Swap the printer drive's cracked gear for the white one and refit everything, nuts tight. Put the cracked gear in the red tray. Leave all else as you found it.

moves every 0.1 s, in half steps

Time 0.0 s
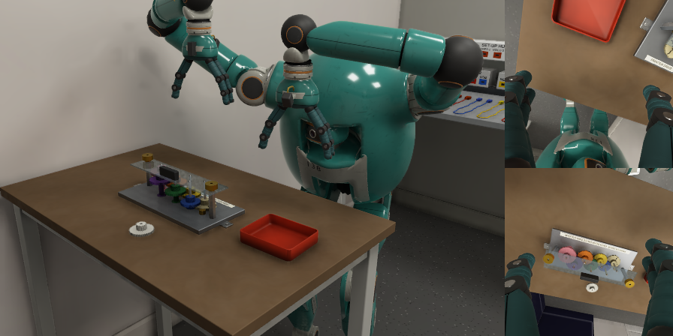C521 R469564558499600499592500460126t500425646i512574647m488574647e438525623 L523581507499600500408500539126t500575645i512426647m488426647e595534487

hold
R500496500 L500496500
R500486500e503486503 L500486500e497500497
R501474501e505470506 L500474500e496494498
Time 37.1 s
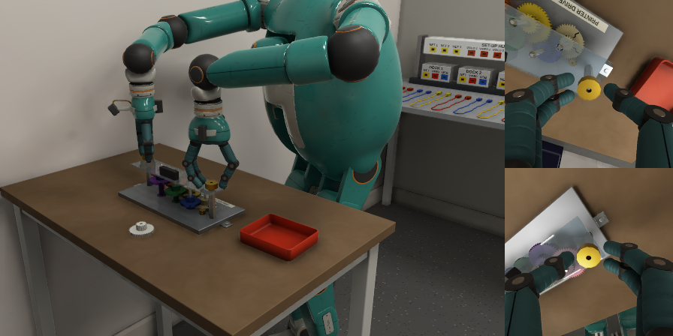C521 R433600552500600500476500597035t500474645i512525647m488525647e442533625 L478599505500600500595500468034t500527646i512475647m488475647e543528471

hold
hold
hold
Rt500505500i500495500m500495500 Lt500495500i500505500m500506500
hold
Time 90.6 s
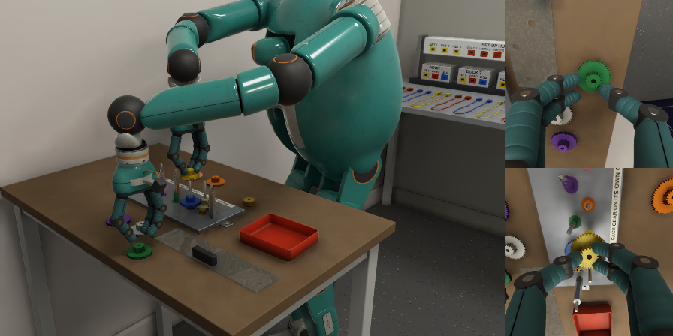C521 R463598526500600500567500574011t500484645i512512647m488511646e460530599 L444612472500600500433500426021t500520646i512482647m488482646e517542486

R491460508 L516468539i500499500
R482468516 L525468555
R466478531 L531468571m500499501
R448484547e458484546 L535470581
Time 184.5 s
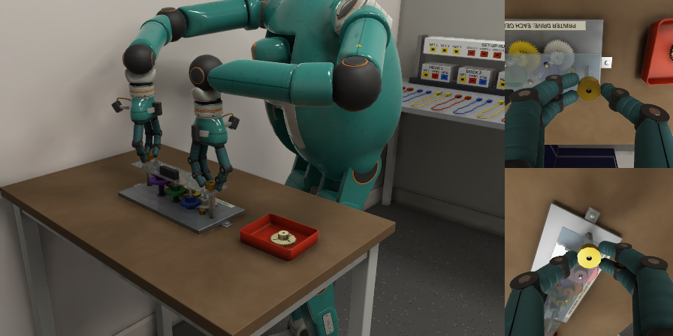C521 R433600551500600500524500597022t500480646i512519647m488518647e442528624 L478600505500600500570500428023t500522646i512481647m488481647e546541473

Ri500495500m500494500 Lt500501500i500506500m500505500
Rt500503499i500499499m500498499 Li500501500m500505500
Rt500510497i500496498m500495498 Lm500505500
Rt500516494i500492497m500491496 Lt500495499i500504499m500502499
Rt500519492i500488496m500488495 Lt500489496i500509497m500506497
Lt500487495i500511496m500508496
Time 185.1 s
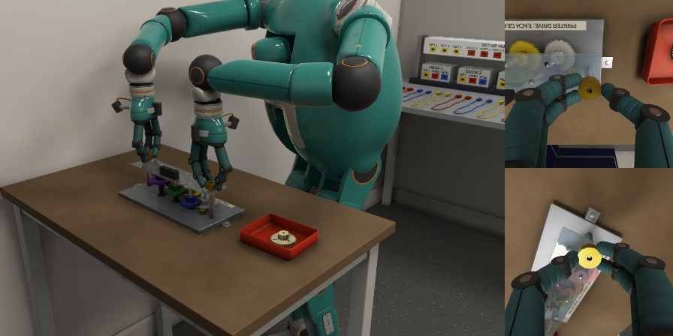C521 R433600551500600500524500597018t500481645i512516646m488516646e442528624 L478600505500600501570500428020t500522645i512484647m488484646e546541473

Lt500488496
R501500501500502500500t500517493 L500500500500502500500m500509497
R501500501500518500500 L500500500500518500500
R501500501500538500500 L500500500500538500500
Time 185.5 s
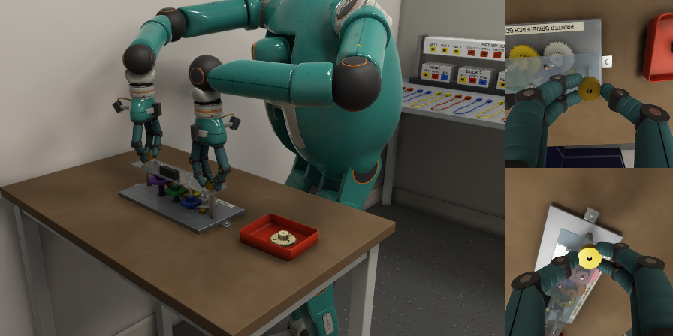C521 R433600551500600500533500594018t500481645i512516646m488516646e442528624 L478600505500600501563500422019t500521645i512485647m488485646e546541473

R501500501500568500500 L500500500500568500500
R501500501500592500500e500498500 L500500500500592500500
R501500501501604499500 L500500500500602500500
R501500501503606500500 L500500500500604500500t500488496i500511496
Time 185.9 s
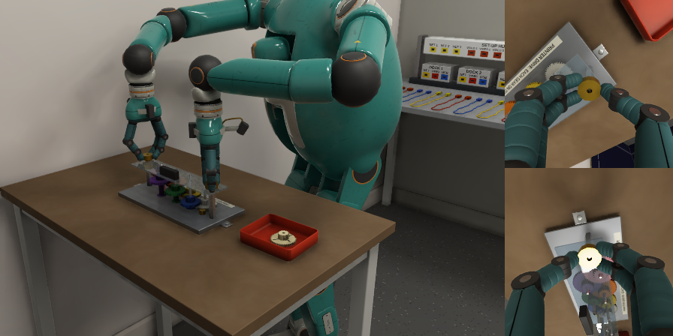C521 R433600551500600500585500553018t500481645i512516646m488516646e442528624 L478600505500600500500500400019t500521645i512485647m488485646e545539473

R501500501501606501500 L500500500500604500500t500487496m500509497
R501500501500606500500e499498501 L500498500503604500500
R501500501500606500500 L500498500503604500500i500512496
R503500500500606500500 L499500501500606500500t500487495
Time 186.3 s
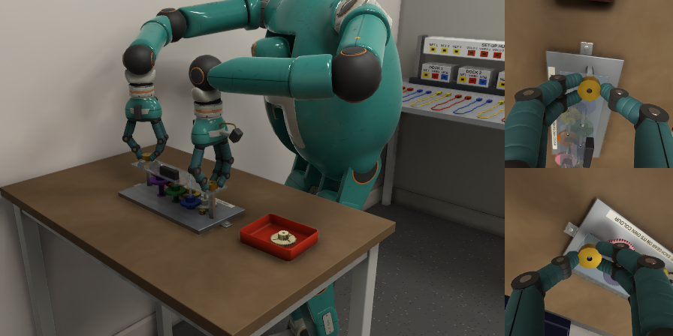C521 R433600551500600500597500477018t500481645i512516646m488516646e442528624 L478600505500600500430500429019t500521645i512485647m488485646e545537472

R503500500500606500500 L499500501500606500500t500486495m500510496
R501500499501604499500e500498497 L499500501501606501500i500513495
R501500499501604499500 L499500501503604500500t500485494i500514494m500512495
R501498499501604501500 L499500501501604499500
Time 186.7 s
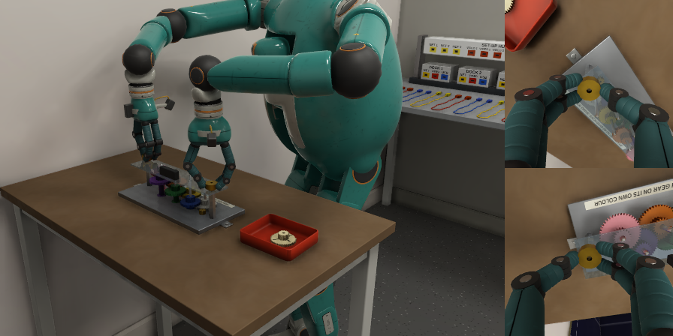C521 R433600552500600500552500415017t500481645i512516646m488516646e442529624 L478600504500600500400500500018t500520645i512485647m488485646e545535472

R501500499501604501500 L499500501500604500500
R501500499500606500500 L500498503501606501500
R501498499500606500500e500498500 L500498503503606500500
R501500499500604500500 L500500503501604499500
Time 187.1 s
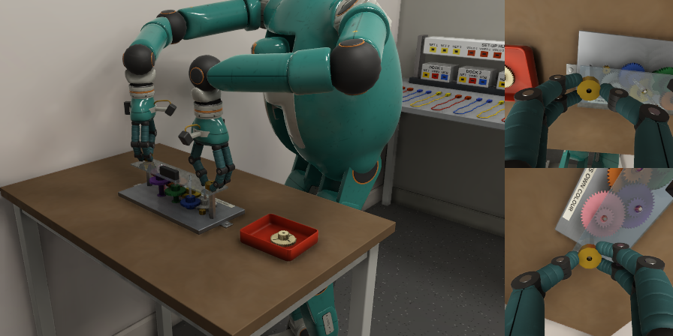C521 R433600552500600500486500401018t500481645i512516646m488516646e442529624 L478600504500600500423500564018t500520645i512484647m488485646e545534472

R501500499501604501500 L500500503500604500500
R501498499501604501500 L500498503503606500500
R499500499500606500500e500498500 L501498501503606500500
R499500499500606500500 L501500501501604499500
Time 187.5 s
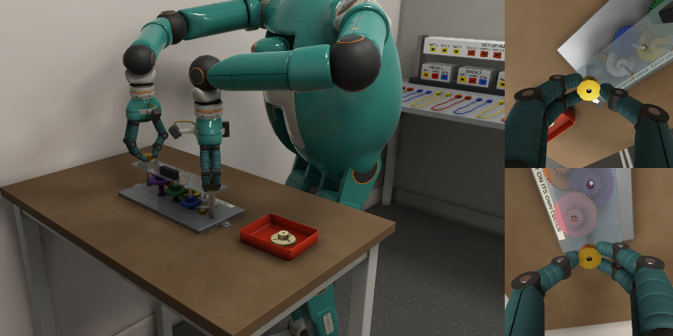C521 R433600552500600500415500448018t500481645i512516646m488516646e442530624 L478600504500600500500500600018t500520645i512484647m488485646e545532471

R500498500500604500500 L500500503500604500500
R499500499501604501500 L501500501501606499500
R499500499501606501500e501500499 L501498501501606499500e499486499
R500500500500606500500 L501500501501604499500
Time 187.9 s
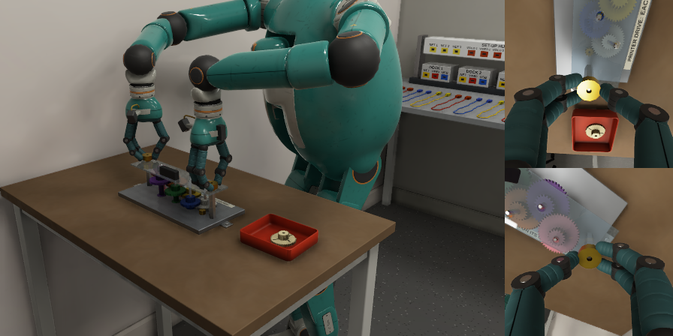C521 R433600551500600500403500523017t500481645i512516646m488516646e442530624 L478600505500600500571500570018t500520645i512484647m488485646e544530471

R500500500500604500500 L501500501501604499500
R500500500501604501500 L500498500503604500500
R500500500501604501500e499500499 L500498500503604500500
R499498501500600500500 L500500500500600500500
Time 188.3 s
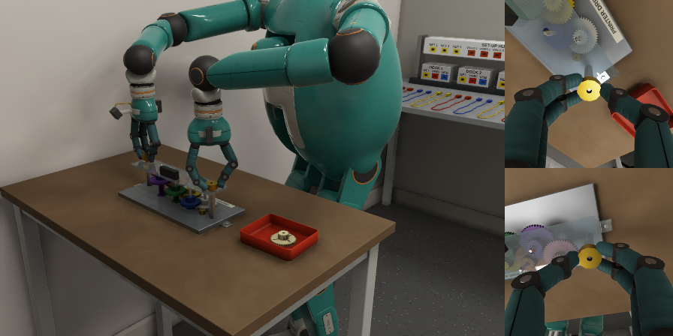C521 R433600551500600500447500585017t500482645i512516646m488516646e442531624 L478600505500600500600500500018t500520645i512485646m488485646e544529471

R499498501500580500500 L500500500500580500500
R499500501500554500500 L500498500500554500500
R500500500500528500500 L500498500500528500500
hold
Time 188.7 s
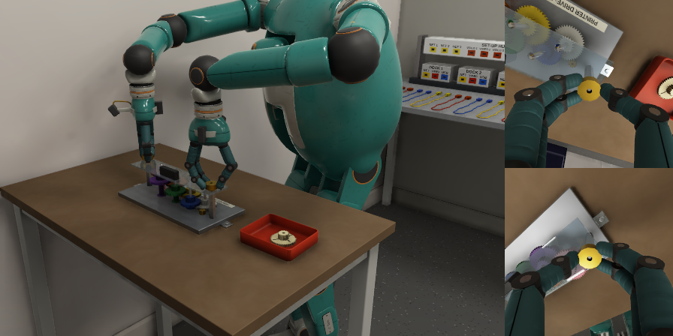C521 R433600551500600500479500598017t500481645i512516646m488516646e442532625 L478600505500600500594500466018t500521645i512485646m488485646e544528471

hold
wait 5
Rt500509497i500494498m500494498 L500496500t500492498i500507498m500506498
R499498501t500499500i500499500m500499500 Lt500499500i500501500m500501500
Rt500498500i500501500m500501500 Lt500501500i500499500m500498500
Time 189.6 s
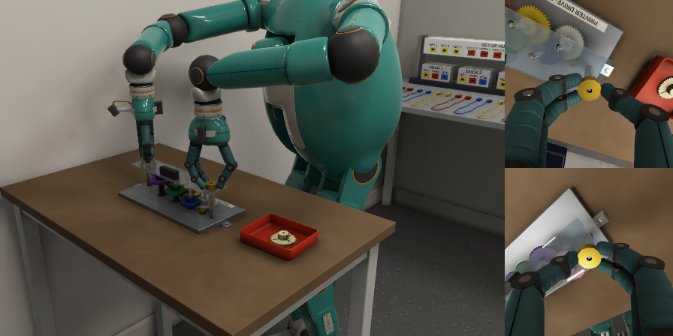C521 R433600551500600500479500598020t500480646i512517646m488517647e442532625 L477600505500600500594500467021t500522646i512484647m488485646e544528471

Rt500498500i500503500m500503500 Lt500502500i500497500m500497500
Rt500497500i500504500m500504500 Lt500503499i500496499m500496499
R500500500t500495500i500508500m500508500 Lt500505500i500492500m500492500
Li500493500
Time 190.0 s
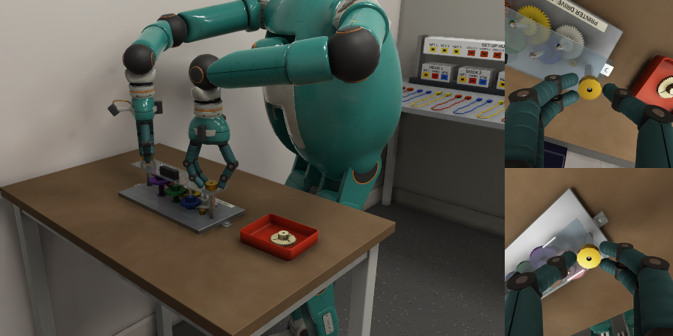C521 R433600551500600500479500598030t500475646i512522647m488522647e442532625 L477599505500600500594500466030t500526645i512478647m488479646e544528471

Lt500501500
Ri500502500m500502500 Li500498500
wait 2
R500498500
R500498500500490500500 L500500500500490500500
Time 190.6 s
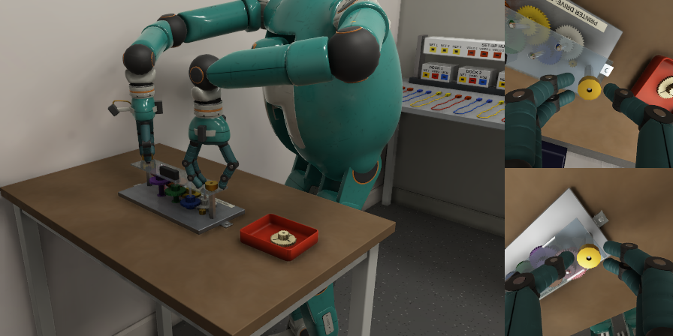C521 R433600551500600500478500598034t500474646i512525647m488525647e442532625 L478599505500600500595500467034t500526645i512475647m488476646e544528471

R500500500500474500500 L500500500500474500500
R500502500500448500500e500492497 L500500500500448500500
R500502500500420500500 L500500500500418500500
R500498500500402500500 L500500500499402499500
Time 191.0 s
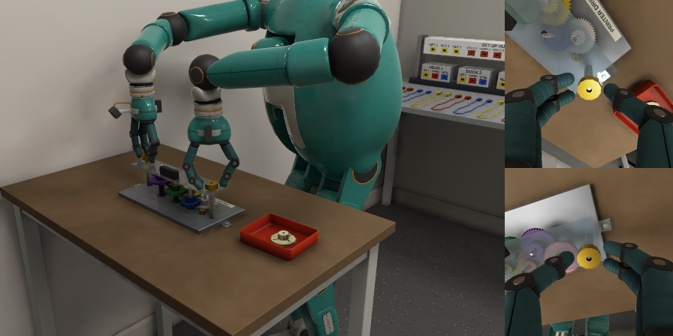C521 R433600551500600500436500577034t500474646i512525647m488525647e442531625 L478599505500600500599500514034t500526645i512475647m488476646e544529471

R501500501500396500500 L500502500499396499500
R500500500499396499500 L500500500499396501500e501500499
R500500500499396499500e499492499 L501500501499396501500
R500500500500394500500 L500500500500396500500
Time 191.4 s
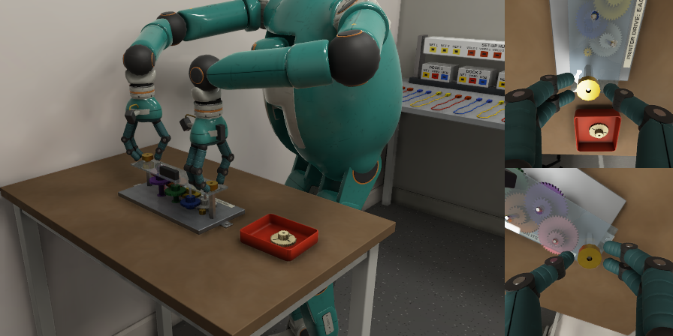C521 R433600552500600500400500509034t500474646i512525647m488525647e442531625 L478600505500600500561500580034t500526645i512475647m488476646e544530471

R499498499500394500500 L500498500500394500500
R500502500499396499500 L500500500499394499500
R500500500499396499500e499494501 L500500500497396500500
R500500500500396500500 L500500500499396501500
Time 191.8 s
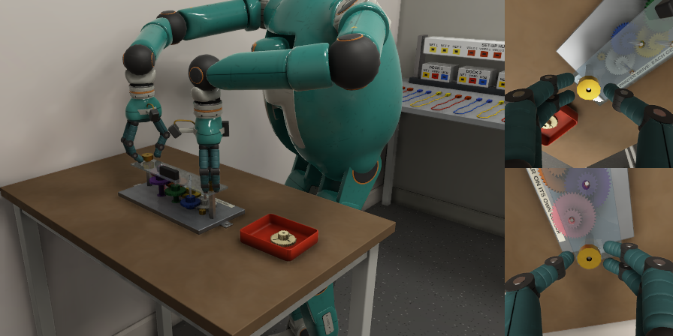C521 R433600551500600500417500444034t500474646i512525647m488525647e442530624 L478600505500600500496500600034t500526645i512475647m488476646e544531471

R500498500500396500500 L500500500499396501500
R500500500499396499500 L500500500500396500500
R500500500499396499500e500494500 L500500500500396500500
R500500500499396499500 L500500500497396500500
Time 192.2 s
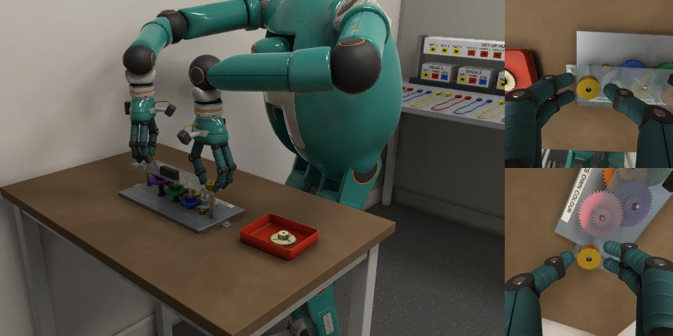C521 R433600551500600500490500400034t500474646i512525647m488525647e442529624 L478599505500600500420500560034t500526645i512475647m488476646e545533471

R500498500500396500500 L500500500497396500500
R500502500500396500500 L500500500500394500500
R500500500497394500500e500496500 L500500500500394500500
R500500500499394499500 L500500500500396500500
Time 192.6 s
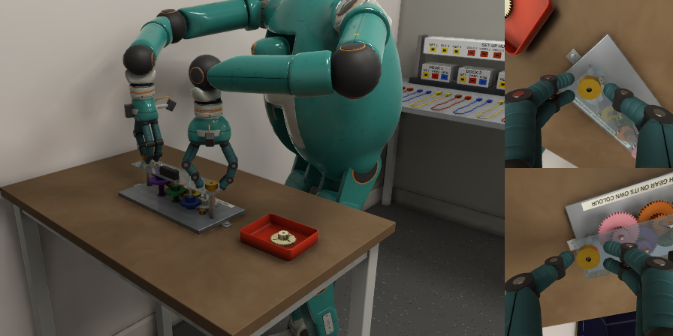C521 R433600551500600500564500423034t500474646i512525647m488525647e442529624 L478600505500600500401500486034t500526645i512475647m488476646e545535472

R500498500500396500500 L500500500499396501500
R500502500500396500500 L500502500497396500500e499504499
R500500500499396499500e497494500 L500500500499396499500
R500498500499396499500 L500498500500396500500
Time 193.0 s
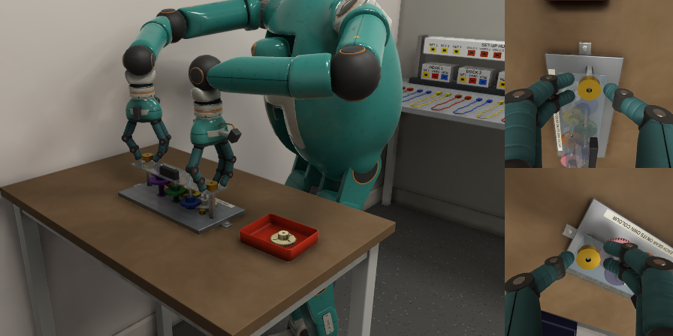C521 R433600551500600500600500490034t500474646i512525647m488525647e442529624 L478599505500600500440500420034t500526645i512475647m488476646e545537472

R500496500499396501500 L500498500499396501500
R501502501500396500500 L501502501500394500500
R500502500499394499500 L500500500500394500500
R499500499499394499500e499494499 L499500499499396499500
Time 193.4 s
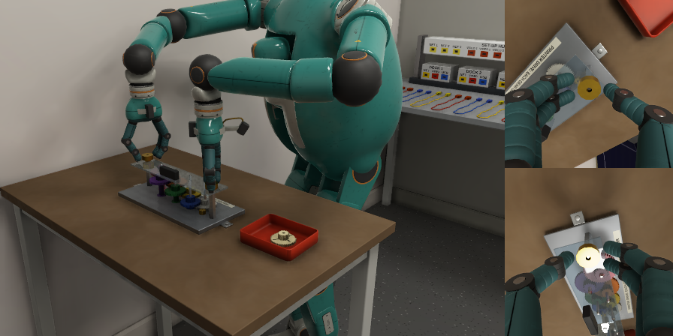C521 R433600551501600500577500564034t500474646i512525647m488525647e442529624 L478599505500600500514500401034t500526645i512475647m488476646e546539472

R500500500500396500500 L500500500499396499500
R500498500500410500500 L500500500499410501500
R500500500499434499500 L500500500499434501500
R500500500500460500500 L500500500500460500500
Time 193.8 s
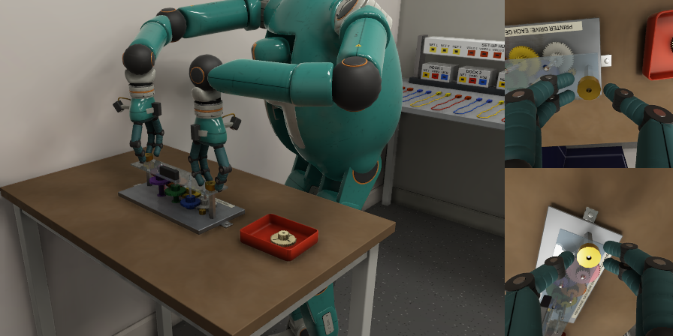C521 R433600551501600500528500596034t500474646i512525647m488525647e442528624 L478600505500600500567500426034t500526645i512475647m488476646e546541473

L500500500500482500500
R500500500500496500500
hold
hold
hold
